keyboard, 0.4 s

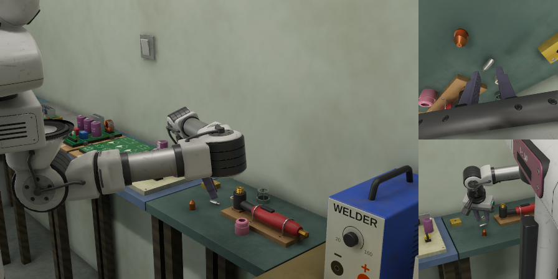R 1 607 1402, 36 93 1, -4 0 100, 29. Camera 1467, 0 31 95, 100 2 0

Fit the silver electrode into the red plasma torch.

> a1 r1 w2 e16 l3
